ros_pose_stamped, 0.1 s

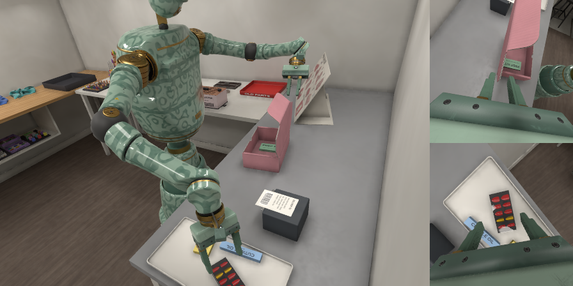R 493 -592 79, 21 -18 -96, -61 -79 2, 79. L 552 166 228, -2 -62 -78, -100 1 1, 27. Base. Camera 691 -937 671, -39 76 -52, 92 38 -13
right_pose: {position: {x: 0.4926, y: -0.5921, z: 0.0786}, orientation: {x: 0.938, y: -0.319, z: 0.127, w: 0.052}}
right_gripper: {position: 0.0791}
left_pose: {position: {x: 0.5520, y: 0.1664, z: 0.2282}, orientation: {x: 0.665, y: -0.670, z: 0.229, w: 0.238}}
left_gripper: {position: 0.0274}
base: {forward: 0.0000, left: 0.0000, turn_left: 0.000}

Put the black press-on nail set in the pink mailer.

right_pose: {position: {x: 0.4934, y: -0.5945, z: 0.0677}, orientation: {x: 0.938, y: -0.319, z: 0.127, w: 0.052}}
left_pose: {position: {x: 0.5520, y: 0.1665, z: 0.2282}, orientation: {x: 0.665, y: -0.670, z: 0.229, w: 0.238}}
